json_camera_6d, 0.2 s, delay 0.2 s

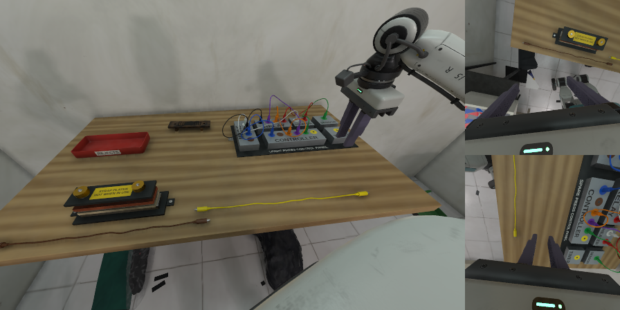R 336 -51 489, 13 67 74, -9 -73 68, 30. L -449 74 146, 0 75 66, 88 -32 36, 128. Base. Head -29 42. Camera 439, 0 -75 -66
{"right": {"position": [0.336, -0.051, 0.489], "rotation": [-0.988, 0.154, 0.029, -0.094, -0.731, 0.676], "gripper": 0.030}, "left": {"position": [-0.449, 0.074, 0.146], "rotation": [-0.478, -0.583, 0.657, 0.878, -0.317, 0.358], "gripper": 0.128}, "base": [0.000, 0.000, 0.000], "head": [-0.498, 0.726]}

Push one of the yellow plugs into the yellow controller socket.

{"right": {"position": [0.353, -0.028, 0.475], "rotation": [-0.963, 0.260, 0.065, -0.144, -0.708, 0.691], "gripper": 0.030}, "left": {"position": [-0.449, 0.075, 0.146], "rotation": [-0.478, -0.583, 0.657, 0.878, -0.317, 0.358], "gripper": 0.128}, "base": [0.000, 0.000, 0.000], "head": [-0.498, 0.726]}
